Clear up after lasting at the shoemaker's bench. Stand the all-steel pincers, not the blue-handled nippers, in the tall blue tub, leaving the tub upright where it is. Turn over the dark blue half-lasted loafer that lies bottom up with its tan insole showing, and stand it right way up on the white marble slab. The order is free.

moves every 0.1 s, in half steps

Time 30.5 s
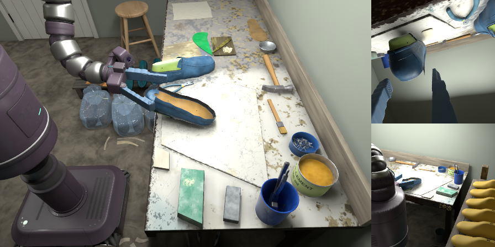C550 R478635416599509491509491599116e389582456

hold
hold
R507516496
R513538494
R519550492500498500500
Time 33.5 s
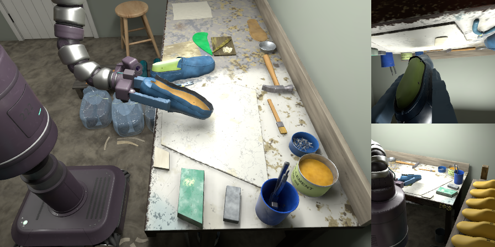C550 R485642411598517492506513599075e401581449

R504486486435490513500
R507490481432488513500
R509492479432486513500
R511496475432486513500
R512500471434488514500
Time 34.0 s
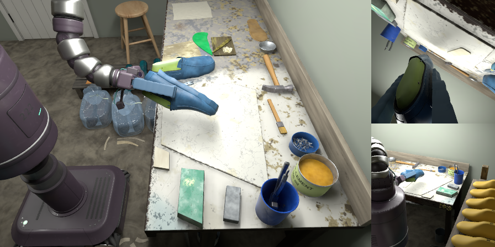C550 R488641406597524491489569572075e403575446

R514504470434486514500
R517502470434484514500
R518504469435484513500
R520504468435484513500
R521506466432482513500
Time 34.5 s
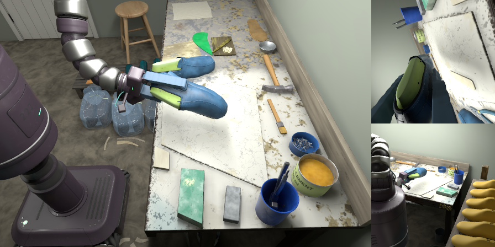C550 R493644398594531488471594515075e409572439

R523506468434480512500
R523508468437480512500
R524510469437480512500
R525510468435480510500
R525514471435480510500
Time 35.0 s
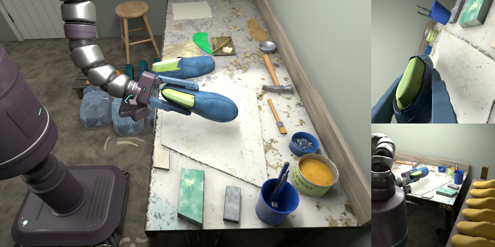C550 R501648389593534485463579451075e418571429

R525516474435478510500
R524516479438478510500
R524516482441478508500
R522516486446480507500
R518518487451482504500
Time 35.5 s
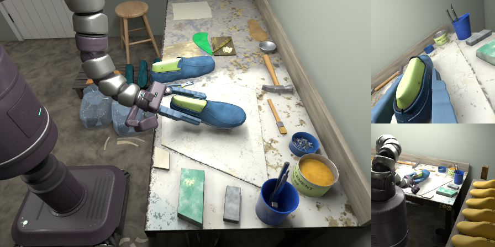C550 R508654384593533483472532409075e429574418

R513518494461486504500
R509514498473490502500
R506504500484494500500
R501500502494496500500
hold
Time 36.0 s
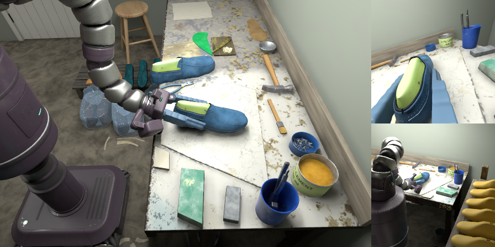C550 R511659383593532482479508403075e434578413

hold
R499494498503500497500
hold
hold
R497500500
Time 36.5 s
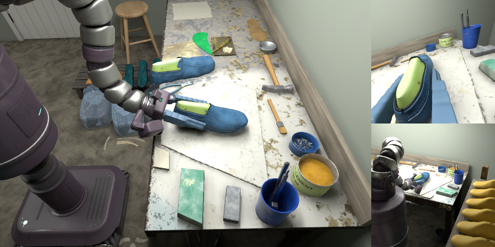C550 R511659383593531483479508403075e434578412

R497504500
R497506500
R496506498
R496504498
R499504498
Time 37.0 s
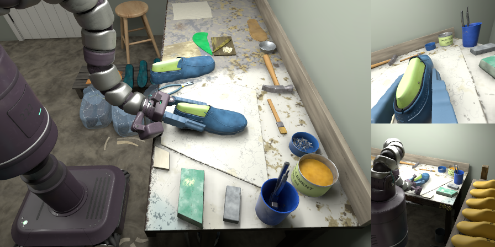C550 R511661383593531483479508403075e435581411

R499506498
R497494500502500499500
R498494501502500499500
hold
hold
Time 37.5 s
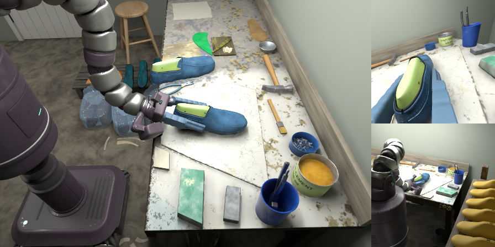C550 R511661383594531482479508403075e435581411

hold
hold
R497494497503500500517
R498498494501500502529
R496500493
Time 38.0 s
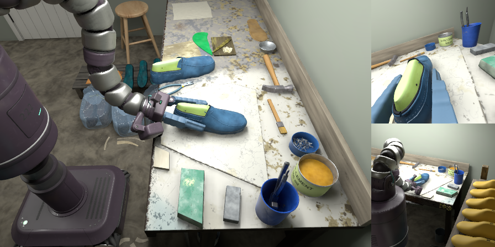C550 R511661382593531483479509403094e435580410

R497500490
R496498493
hold
hold
hold
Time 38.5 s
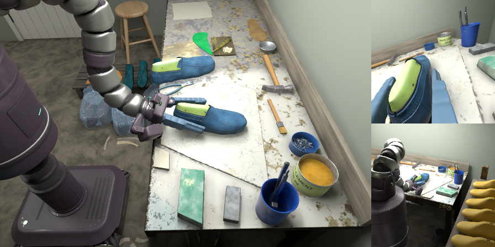C550 R511662381593531483479509403104e435581409

R492480499500500500506
R483460499500500500511
R477438498
R477418498
R480398498
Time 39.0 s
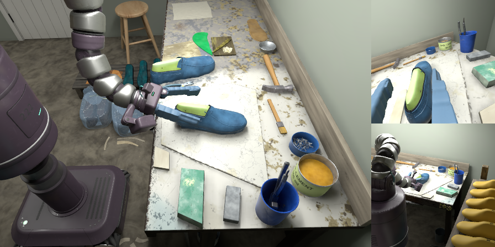C550 R505647381593533484481509402115e428572419

R483394501
R487412503
R493432501
R496464501
hold
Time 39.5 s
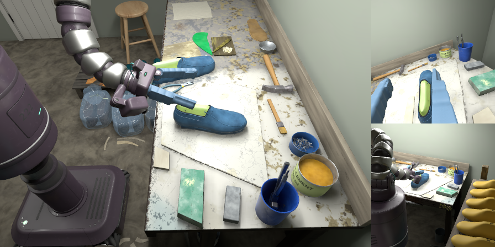C550 R503631381593532483480509403115e418560429

hold
hold
hold
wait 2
R499494498
hold
